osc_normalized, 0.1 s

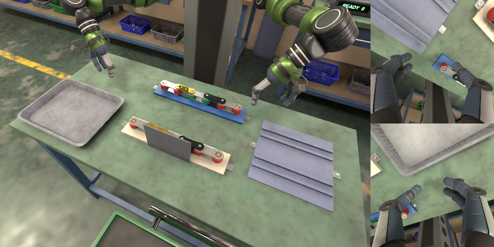R 308 -361 960, 0 0 -100, -57 -82 0, 44, tips 0 -31 145, 12 30 147, -12 30 147. L 394 237 996, -1 0 -100, 27 -96 0, 81, tips 0 50 146, 12 -48 147, -12 -48 147. Base. Camera 884 43 1439, -62 -9 -78, -18 98 2

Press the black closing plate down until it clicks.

done
